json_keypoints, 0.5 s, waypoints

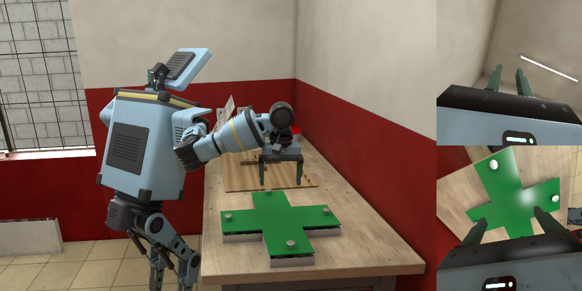R -98 -713 213, 0 0 -100, -54 84 0, 100. L 345 346 479, 7 4 100, -87 -49 8, 30. Base. Camera -912 -1116 635, 75 59 -32, 60 -80 -5
{"right": {"points": [-97.8, -713.5, 332.7, -65.9, -763.8, 212.4, -130.8, -662.8, 212.9]}, "left": {"points": [336.3, 341.0, 359.0, 323.2, 333.1, 480.6, 366.6, 357.9, 476.6]}, "base": [0.0, 0.0, 0.000]}

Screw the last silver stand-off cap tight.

{"done": true}
